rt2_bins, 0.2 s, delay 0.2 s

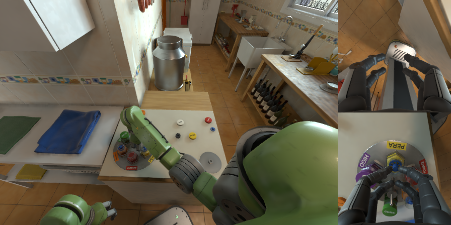R 489 -54 107, 0 0 -100, -63 78 0, 12, tips 18 -12 147, 18 16 147, -18 9 145, -18 -8 145. L 243 188 98, 0 0 -100, 36 -93 0, 40, tips 18 28 147, 18 -28 146, -18 -28 146, -18 28 147. Base. Camera 103 -35 767, 61 -30 -74, -45 -89 0

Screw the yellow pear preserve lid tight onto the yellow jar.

0 127 121 136 128 128 128 146 128 119 128 128 136 128 128 137 128 128 119 128 128 128 128 128 128 128 175 128 128 128 128 128 128 128 128 128 128 128 128 128 128 128
